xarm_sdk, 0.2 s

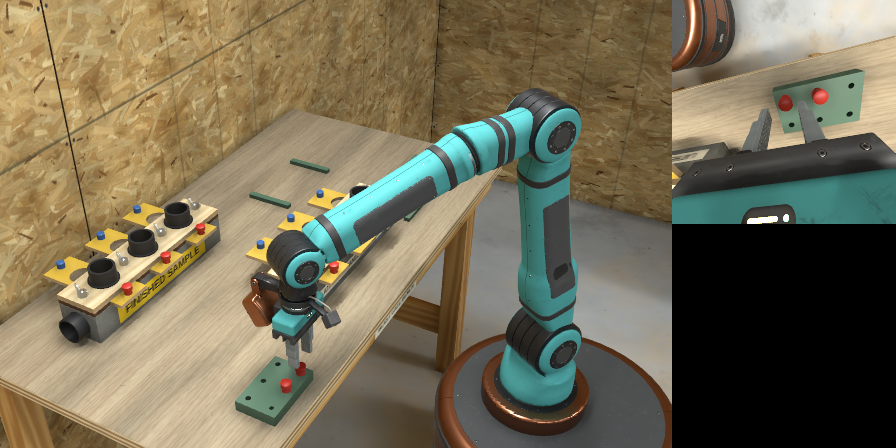R 440 515 73, -1 0 -100, 7 100 0, 38. Base. Camera -120 1549 1157, 35 -75 -56, -91 -42 -1
arm.set_servo_cartesian([439.6, 515.0, 72.9, -179.7, -0.3, 175.7])
arm.set_gripper_position(290)
base.move(0.0, 0.0, 0.0)

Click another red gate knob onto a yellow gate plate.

arm.set_servo_cartesian([439.2, 517.2, 71.2, -180.0, -0.4, 175.7])
